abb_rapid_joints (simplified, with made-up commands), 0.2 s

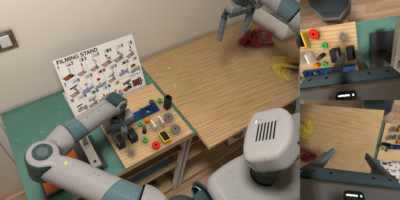R joints 123 40 -108 64 -70 104 -158, 683 -399 348, 0 0 -100, 0 100 0, 128. L joints 98 47 -104 114 92 -80 72, 551 240 58, 0 0 -100, -9 100 0, 40. Torso joints 621. Camera -92 431 1123, 57 -30 -76, -44 -90 2
T_ROB_R: MoveAbsJ [122.6,40.5,-107.6,64.2,-69.9,104.4,-157.5], v10, fine, tool0;
T_ROB_R: g_MoveTo 128.0;
T_ROB_L: MoveAbsJ [98.5,47.1,-104.3,114.1,92.0,-80.1,71.5], v10, fine, tool0;
T_ROB_L: g_MoveTo 39.6;
Set_torso [621.2];

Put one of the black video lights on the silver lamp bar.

T_ROB_L: MoveAbsJ [97.7,47.1,-104.6,114.2,91.0,-79.5,71.7], v40, fine, tool0;
